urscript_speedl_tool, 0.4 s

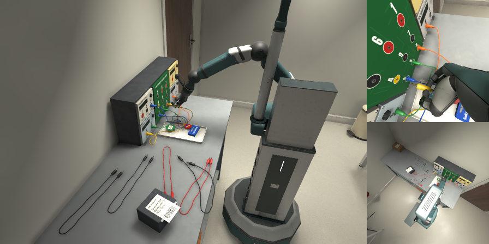R -65 726 1174, -70 58 -41, 24 73 64, 2, tips 18 34 106, 18 58 108, 7 45 63. Base. Camera 857, 0 58 81, 100 0 0

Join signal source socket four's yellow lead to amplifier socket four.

speedl(in_tool([0.064, 0.015, 0.078, 0.02, 0.10, 0.08]), a=5)
rq_move(255)
set_thumb([-0.001, 0.003, -0.004])
set_index([0.001, -0.004, -0.004])
set_middle([0.000, 0.000, 0.000])
set_base([0.000, 0.000, 0.000])
